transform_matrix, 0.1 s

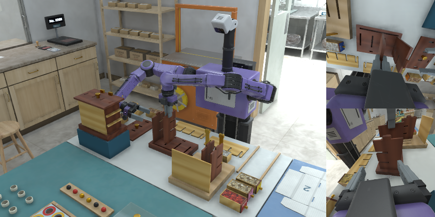R 387 -365 157, -26 93 -25, 96 27 0, 94. L 404 -171 225, -1 1 -100, -2 -100 -1, 8. Base. Camera 1616 731 1009, -71 -55 -44, -60 80 -3
right matrix: -0.070 0.963 -0.262 0.387 0.237 0.271 0.933 -0.365 0.969 0.003 -0.248 0.157; gripper: 0.094
left matrix: 1.000 -0.017 -0.009 0.404 -0.017 -1.000 0.007 -0.171 -0.009 -0.007 -1.000 0.225; gripper: 0.008
base: 0.000 0.000 0.000

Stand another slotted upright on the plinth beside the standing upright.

right matrix: -0.070 0.963 -0.261 0.387 0.238 0.270 0.933 -0.365 0.969 0.003 -0.248 0.157
left matrix: 1.000 -0.016 -0.006 0.399 -0.016 -1.000 0.001 -0.186 -0.006 -0.001 -1.000 0.223; gripper: 0.000
